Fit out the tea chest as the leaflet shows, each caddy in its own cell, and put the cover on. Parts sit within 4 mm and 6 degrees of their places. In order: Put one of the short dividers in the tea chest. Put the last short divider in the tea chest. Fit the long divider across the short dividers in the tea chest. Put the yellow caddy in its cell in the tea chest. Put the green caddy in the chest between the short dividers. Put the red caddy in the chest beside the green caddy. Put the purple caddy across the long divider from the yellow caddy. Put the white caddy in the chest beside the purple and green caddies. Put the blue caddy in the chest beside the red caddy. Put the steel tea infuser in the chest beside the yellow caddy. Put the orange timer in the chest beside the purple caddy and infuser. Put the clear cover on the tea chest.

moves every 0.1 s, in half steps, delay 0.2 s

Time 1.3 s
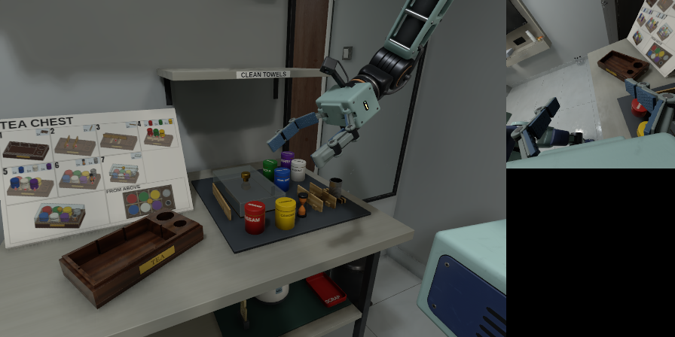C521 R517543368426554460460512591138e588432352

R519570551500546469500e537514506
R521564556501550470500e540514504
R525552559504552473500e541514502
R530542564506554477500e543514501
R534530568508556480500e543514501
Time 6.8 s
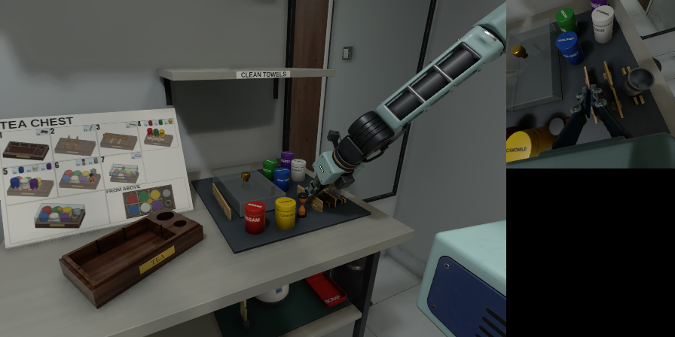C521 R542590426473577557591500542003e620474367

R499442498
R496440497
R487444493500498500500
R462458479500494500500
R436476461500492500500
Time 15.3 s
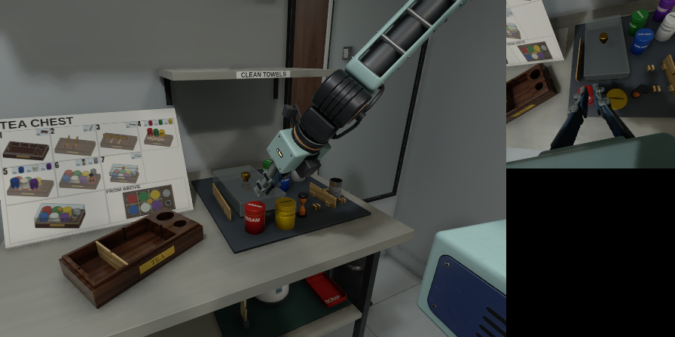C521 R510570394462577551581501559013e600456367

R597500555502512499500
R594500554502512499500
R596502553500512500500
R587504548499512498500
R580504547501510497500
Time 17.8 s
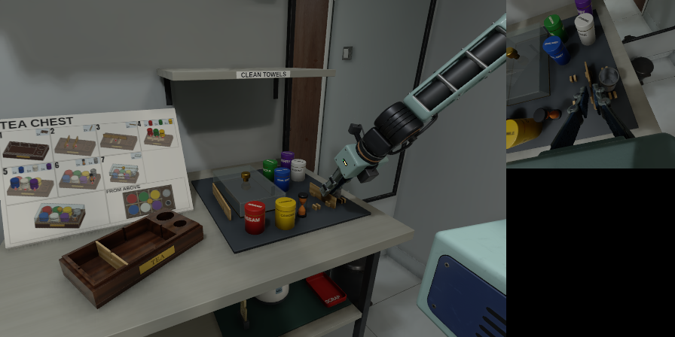C521 R554586425473578557591500542013e627468361

hold
R501502502500500500487
hold
R503500501
hold
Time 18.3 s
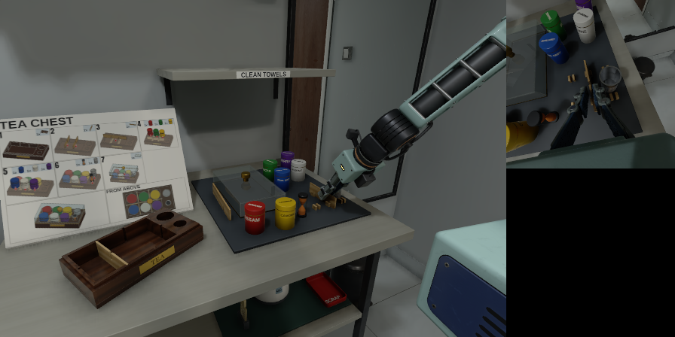C521 R554589426473577557591500542010e627471362

hold
hold
R500480500
R500458500
R496444497
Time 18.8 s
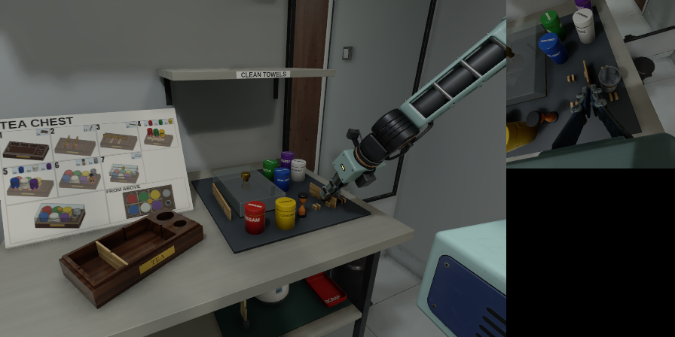C521 R554589426473578557591500542003e627471362

R491442496
R477442489500498500500
R463444480500494500500
R445454471500492500500
R430466463500490500500
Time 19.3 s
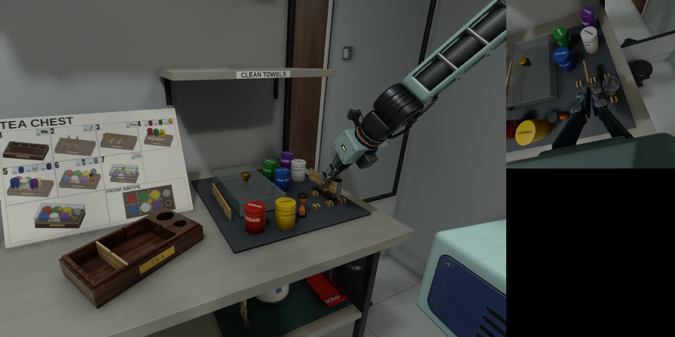C521 R551574424473577557590500543003e622454357

R420478457500490500500
R415488455500490500500
R409494452500488500500
R409498452500486500500
R408500450500486500500
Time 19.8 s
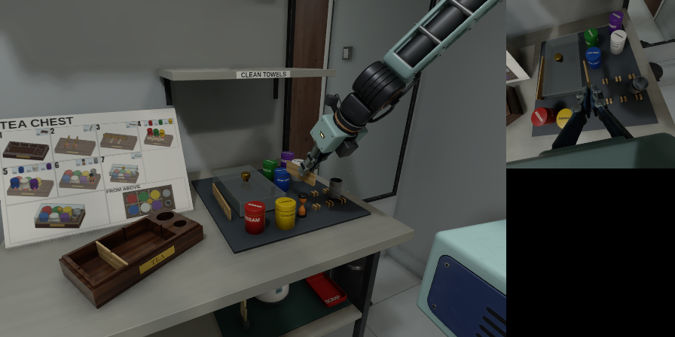C521 R533567414468577555586500550003e612449359

R407500448498488501500
R407500448498488501500
R406500451501486502500
R405500449501486502500
R408500450500488500500
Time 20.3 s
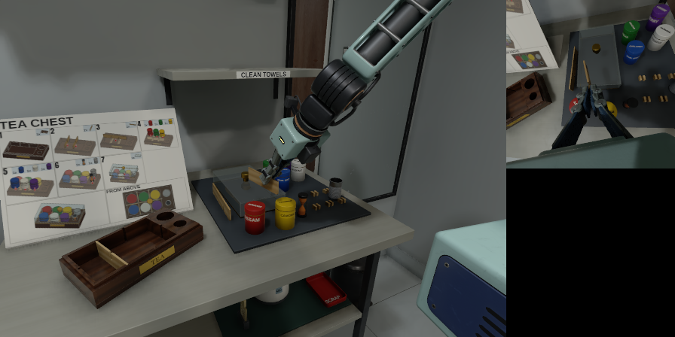C521 R505566399461578550579500561003e593452366

R408500450500488500500
R406500451500488500500e430518508
R408500450500486500500
R411500451500486500500
R411500451501488502500
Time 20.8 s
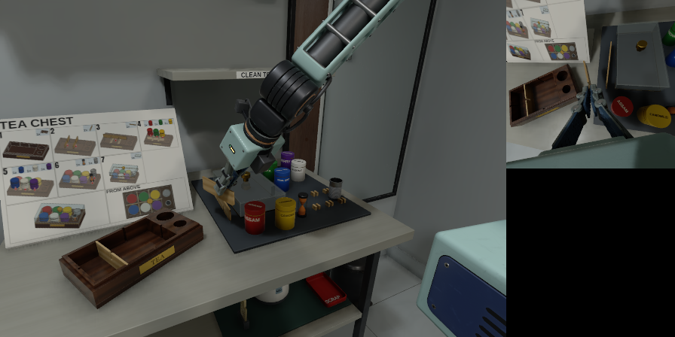C521 R481567387456577546572500569003e576455368

R411504453499488503500
R417508454498488501500
R420512457500488500500
R432522462500490500500
R445532470501492502500
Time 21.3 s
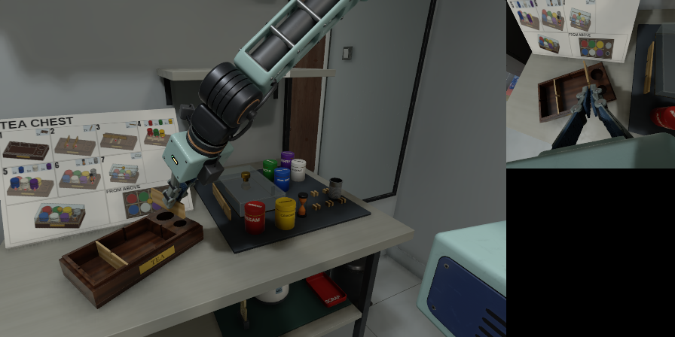C521 R455568373451578540563500578003e553461367

R467534483
R487532493
R499524498e496526509
R502516499e499518507
R500508500e499508503
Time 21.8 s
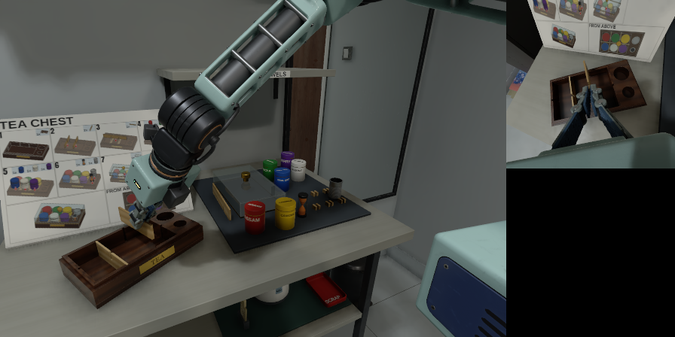C521 R445575368449577538559500580003e545468366

Re500502500
hold
hold
hold
hold
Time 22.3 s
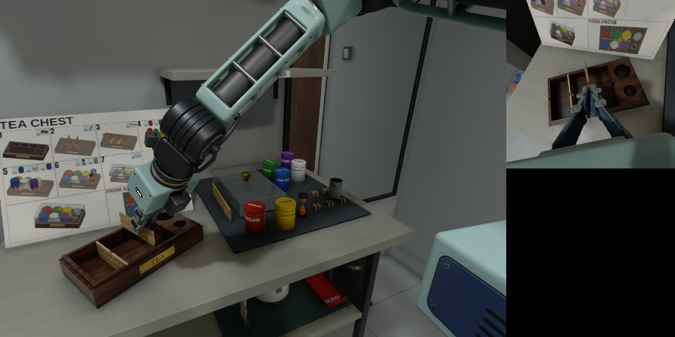C521 R445578367449577538559500580003e545471367

hold
R500504500
R500508500
R498510501
R498510501
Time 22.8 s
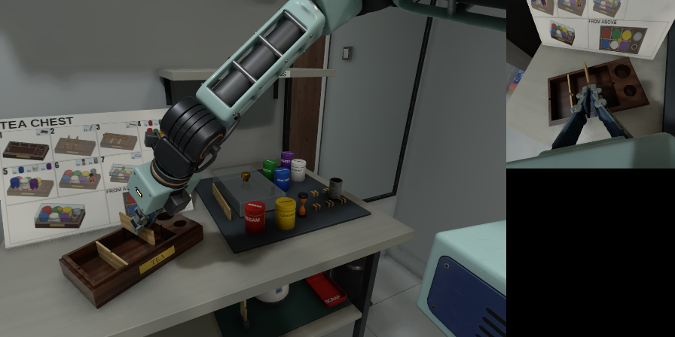C521 R445578367449577538559500580003e545471367

R500508500
R501508502
hold
R500502500
hold
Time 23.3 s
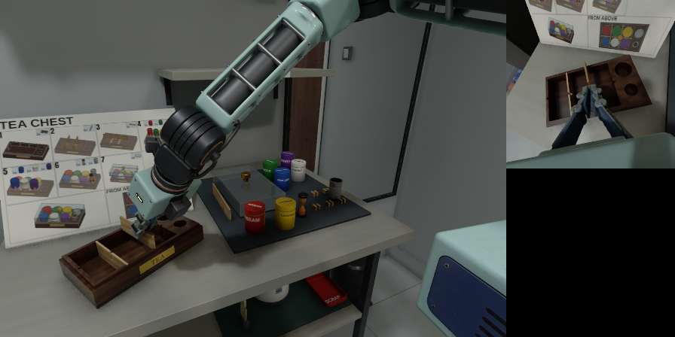C521 R445580368449577538559500580003e544473368

hold
R500514500
R500526500
R500532500
R500528500
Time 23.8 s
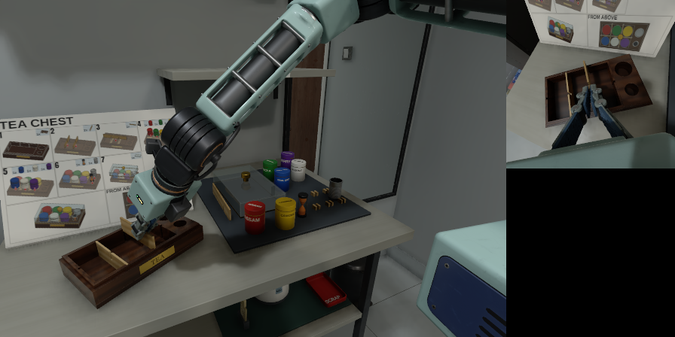C521 R445582368449577538559500580003e544474368

R500520500
R500512500
R500506500
hold
hold
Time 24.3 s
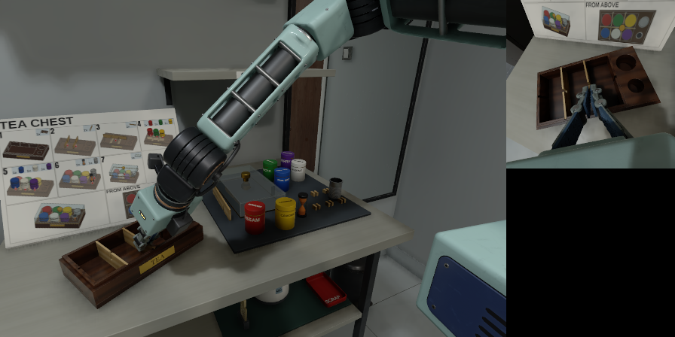C521 R445588368449577538559500580003e543479369

R500504500498500501512
hold
R500504500500500500500
hold
R500498500
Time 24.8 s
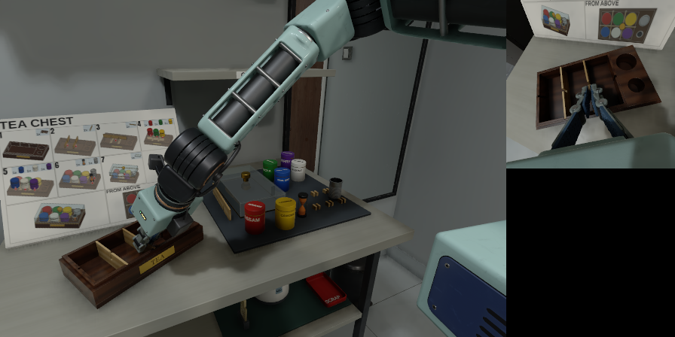C521 R445588367449577537559501580011e543479369

hold
R504488498
R508470494
R513454491
R516446487
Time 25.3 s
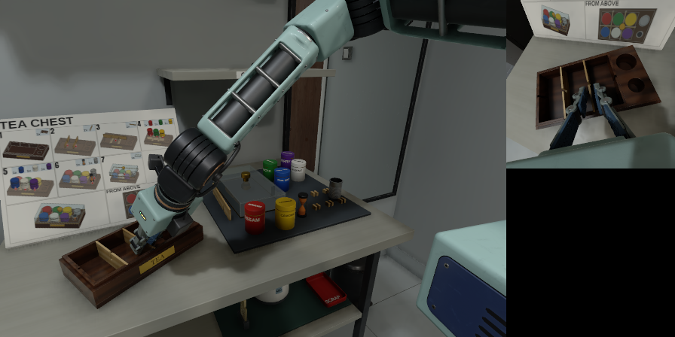C521 R445588367449577537559500580018e543479369

R521448503496504497500
R530458528493510495500
R538474553491516491495e537464502
R544488574487520488500e535474503
R547498586485524487500e530480503
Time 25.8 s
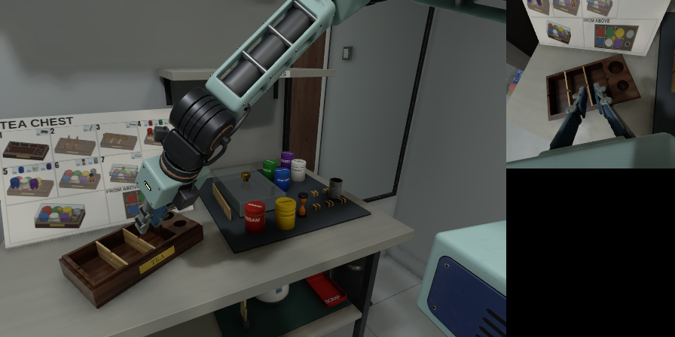C521 R450575368451579537562501578018e549466367

R548500592485526487500e527488504
R548500592484526486500e526498507
R548500592484526486500e526510512
R550502591484526486500
R548502588485526487500
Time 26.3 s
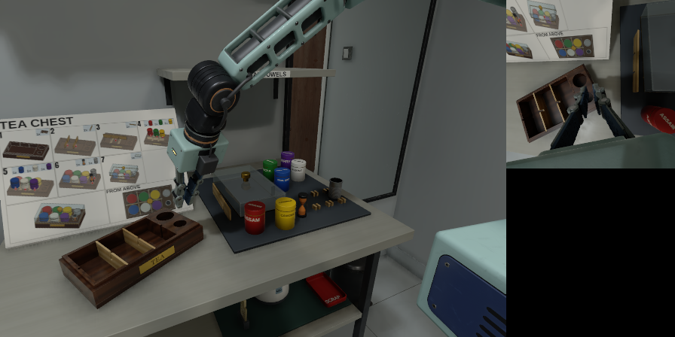C521 R464573393471589534579503561013e559463369

R546502587485524487500
R541502578486522489500
R531502563491518491500
R521504543495512494500
R511508521498506496500
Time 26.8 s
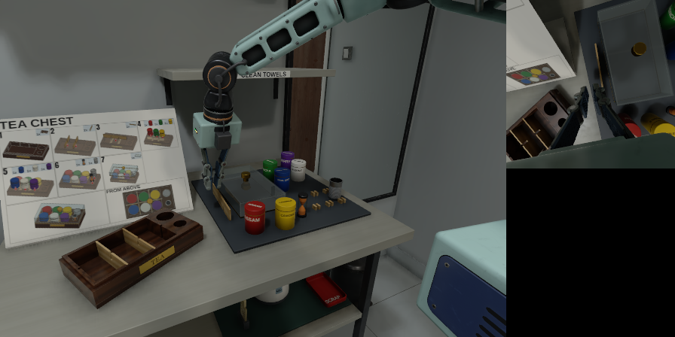C521 R477574416487596525591501541013e561471373

R505510511
R499508503
R498504501500500500500
hold
hold
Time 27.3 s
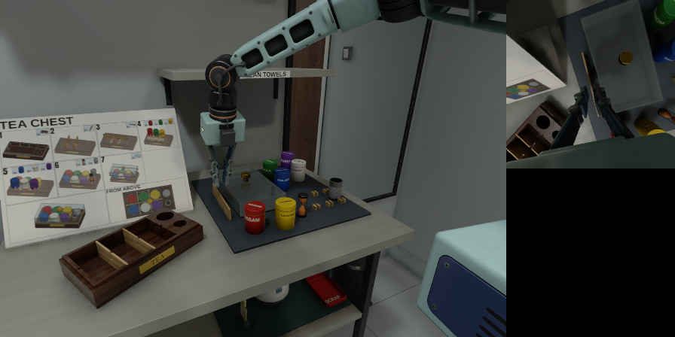C521 R479575420491597523593500538013e560474374

hold
hold
R499516503
R498530505
R496536506
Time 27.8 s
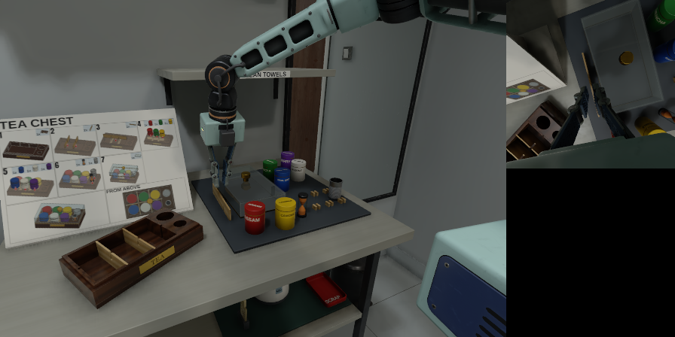C521 R479576420491597523593500538013e560474374

R498534505
R500532504
R499528503
R498520501
R499512503
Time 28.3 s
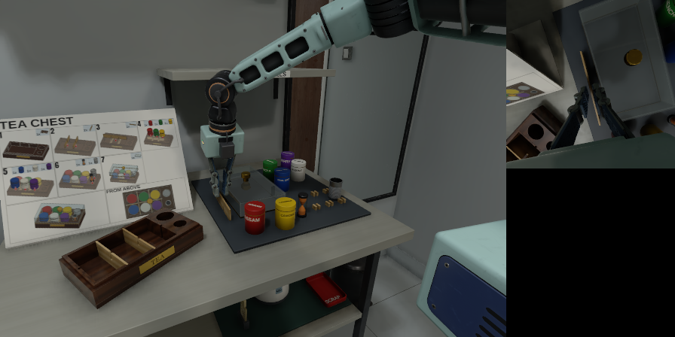C521 R478585422491597523593500538013e557480374

R501506502
hold
hold
R500500500500502500487
hold
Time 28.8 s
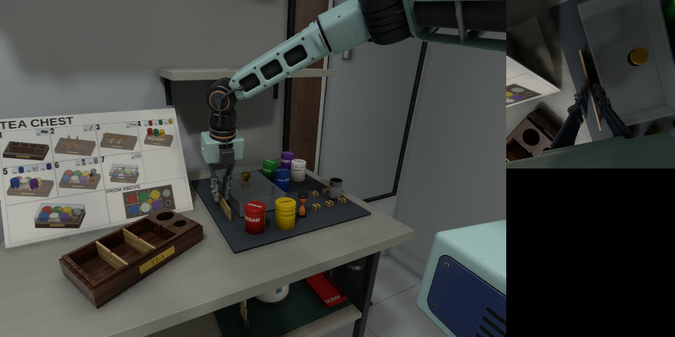C521 R478587422491597523593500538013e557481375

R499500498500500500500
hold
R500500500
hold
hold
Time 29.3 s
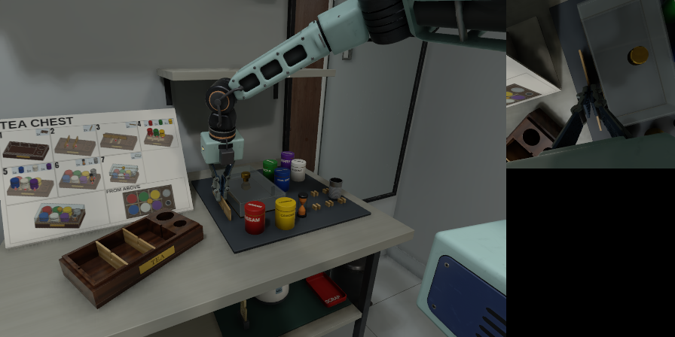C521 R478587422491597523593500537003e557481375

hold
R496478497500502500500
R494456492500504500500
R485444479500510500500
R473448464500518500500
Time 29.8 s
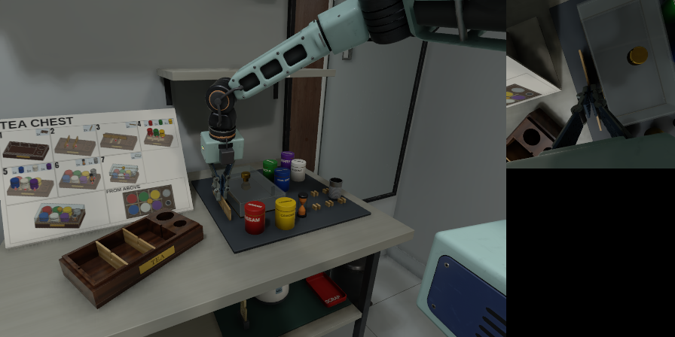C521 R478584422491597523593500536003e557478374

R462456452499524498500
R459466445499528498500e458480479
R455478437500532500500e451488478
R453486437502534499500
R451492433500534500500
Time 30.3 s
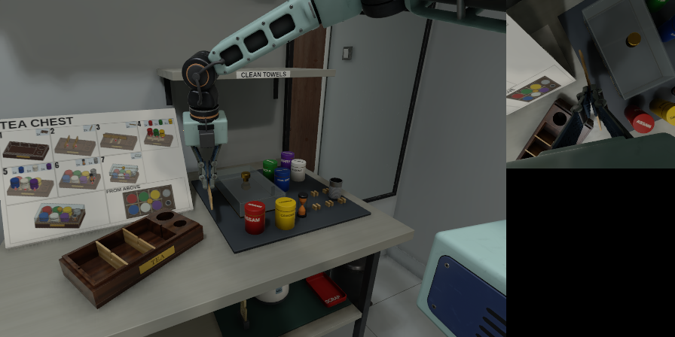C521 R470573412495597524598500520003e551472370

R448496432500534500500
R447498430500536500500
R446500428500536500500
R449500429500536500500
R450502431500534500500
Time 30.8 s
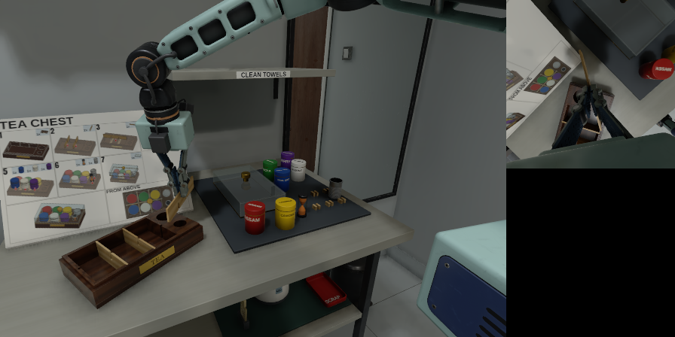C521 R456571393503597525599500487003e534471361

R451504433500534500500
R453506437502532499500
R454506440502530499500
R462508445500526500500
R470512459501520502500
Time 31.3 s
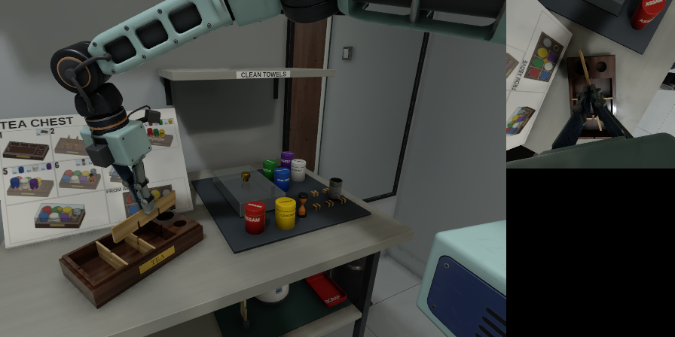C521 R443572375511597523590500456003e518477349

R479514472501514502500
R487512484500508500500
R494510492498504501500
R497506499
hold
